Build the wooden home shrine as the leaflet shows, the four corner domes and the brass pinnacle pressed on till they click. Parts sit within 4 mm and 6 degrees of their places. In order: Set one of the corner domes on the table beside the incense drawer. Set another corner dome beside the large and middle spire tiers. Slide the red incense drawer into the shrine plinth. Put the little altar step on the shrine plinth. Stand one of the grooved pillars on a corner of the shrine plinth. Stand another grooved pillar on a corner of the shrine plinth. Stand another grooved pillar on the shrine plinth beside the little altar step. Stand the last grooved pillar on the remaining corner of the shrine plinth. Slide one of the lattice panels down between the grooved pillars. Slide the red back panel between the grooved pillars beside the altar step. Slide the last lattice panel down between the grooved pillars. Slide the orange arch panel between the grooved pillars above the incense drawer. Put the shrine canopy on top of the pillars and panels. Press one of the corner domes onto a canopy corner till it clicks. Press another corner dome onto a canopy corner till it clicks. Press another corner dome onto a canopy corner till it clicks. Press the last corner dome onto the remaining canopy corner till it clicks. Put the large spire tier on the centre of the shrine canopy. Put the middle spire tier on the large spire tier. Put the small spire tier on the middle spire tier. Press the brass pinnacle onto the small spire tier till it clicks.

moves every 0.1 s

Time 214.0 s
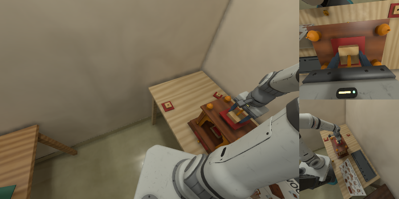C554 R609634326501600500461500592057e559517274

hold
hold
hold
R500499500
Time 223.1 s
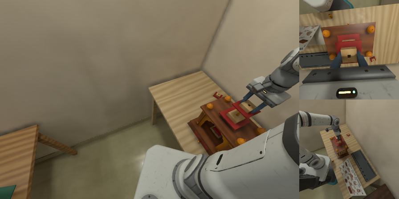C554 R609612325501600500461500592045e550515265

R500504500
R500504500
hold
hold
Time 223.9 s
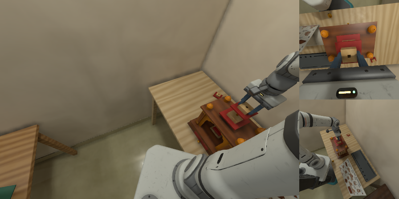C554 R609617325501600500461500592045e551515266

R500524500
R500521500
R500515500
R500511499
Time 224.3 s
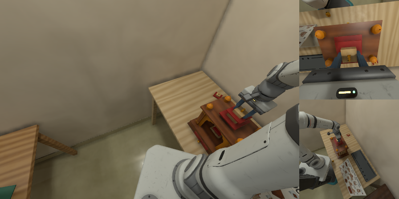C554 R609625325501600500461500592045e554516270

R500508500
R500504500
hold
hold
R500501500500500500513
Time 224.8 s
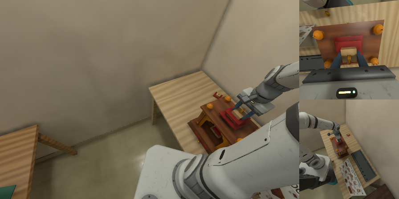C554 R609627325501600500461500592045e555516271

hold
hold
hold
hold
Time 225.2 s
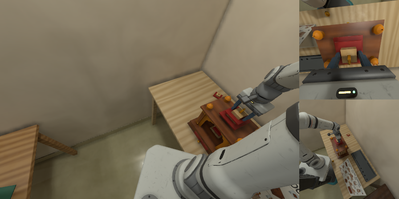C554 R609628325501600500461500592058e555516271

hold
R500493500
R500481500
R500470500
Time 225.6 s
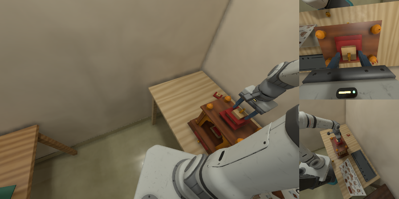C554 R609622325501600500461500592058e554516269

R500464500
R504468508500499500500
R511478522500497499500
R518494537501495498500
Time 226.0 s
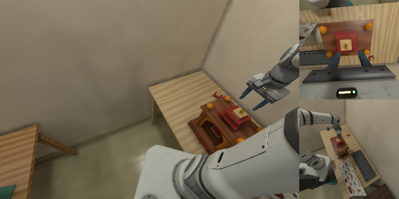C554 R612611332502600501459500591058e552515267

R522509547502494497500
R524521550502494496500
R525528550502494496500
R524533549502494496500
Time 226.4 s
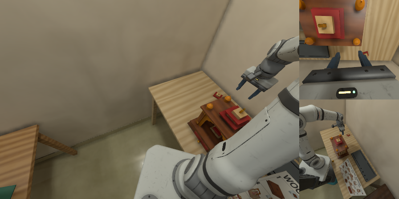C554 R621618350506600503452500587058e564520283

R522538547503494496500
R520542544503494497500
R519545540503495497500
R519547539502495497500
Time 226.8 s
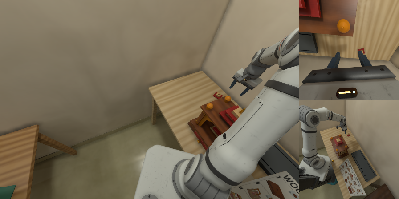C554 R631638371511599507444500583058e576530301

R519547539502495497500
R519547539503495497500
R518548538503495497500
R518548538503495497500
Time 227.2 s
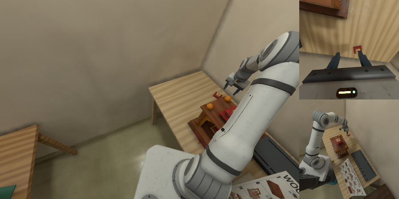C554 R639658388514599511438500578058e586545318

R518548538503496497500
R518548538503496497500
R518548538503495497500
R518546536502495497500
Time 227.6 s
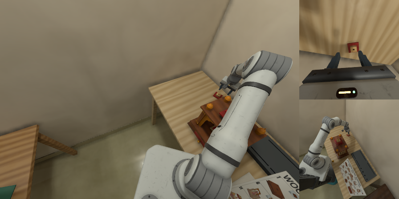C554 R645676402516598514433500575058e594565331

R516543533502496498500
R513535527502497498500
R510525519502497498500
R506514511
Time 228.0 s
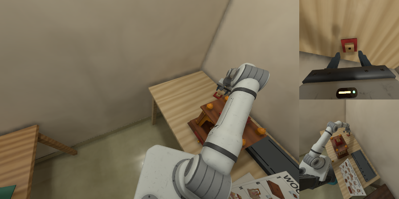C554 R651692415518597517429501571058e598584339

R502506504
hold
hold
hold
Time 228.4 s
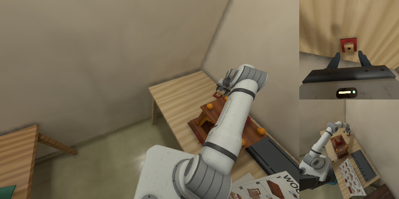C554 R652693415518597518429500571058e598586340

R500506500
R500512500
R499517500
R500517500
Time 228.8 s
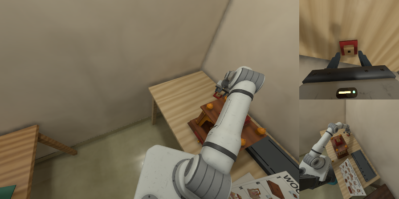C554 R651698415518597517429500571058e598589340

R500515499
R500511500
hold
hold
